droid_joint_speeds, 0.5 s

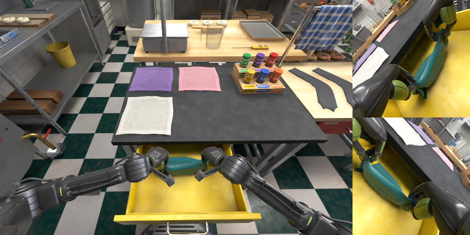R joints 6 38 -44 124 7 -71 41, 360 -136 777, 0 -2 -100, 97 25 -1, 2, tips 16 43 122, 24 62 125, 6 58 125, -10 43 55, -22 42 50. L joints 29 37 -72 120 9 -69 53, 357 62 776, 1 1 -100, -90 43 0, 0, tips 21 -48 122, 24 -62 127, 5 -45 121, -10 -43 56, -22 -42 51. Torso joints 445. Base. Head 0 50. Camera 98 0 1410, 64 0 -77, 0 -100 0

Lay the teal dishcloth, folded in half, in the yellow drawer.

[-0.21, 0.01, -0.03, 0.04, -0.22, 0.07, 0.12, 1.00, 0.000, 0.000, 0.000, 0.000, 0.000, 0.000, 0.000, 0.000, 0.000, 0.000, 0.000, 0.002, 0.001, 0.000, 0.002, -0.23, -0.05, -0.03, 0.04, -0.33, -0.14, 0.24, 1.00, 0.000, 0.000, 0.000, 0.000, 0.000, 0.000, 0.000, 0.000, 0.000, 0.000, 0.000, 0.000, 0.000, 0.000, 0.000, 0.000, 0.000, 0.000, 0.000, 0.00, 0.00]
